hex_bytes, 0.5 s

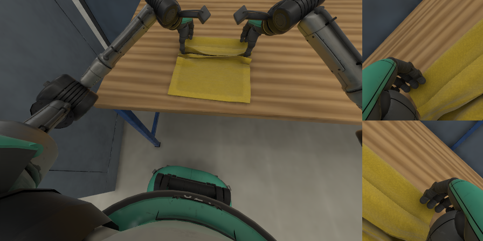R 224 316 443, 1 99 16, 8 -16 98, 67, tips 15 6 125, 21 88 125, 4 88 125, -12 88 121, -28 90 109. L 3 318 489, 5 99 14, -34 15 -93, 66, tips 15 -6 124, 21 -86 125, 4 -87 125, -13 -87 121, -28 -88 109. Base. Head 12 50. Camera 346, -5 91 41, 100 6 0

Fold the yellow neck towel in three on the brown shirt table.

80678F7F584D7F981D4D880080080080080080080080080080080080080080080080B8707F57A97FE7E45677F881F7FE7FF7C38008017E28018007D18008017C6801800800800800800
